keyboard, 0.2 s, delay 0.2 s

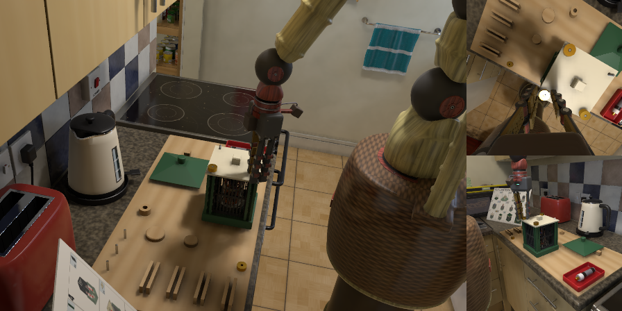R 124 629 922, -1 100 0, -36 0 93, 30. Camera 1738, 6 54 84, 99 -11 0

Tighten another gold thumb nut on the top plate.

> a1 x18
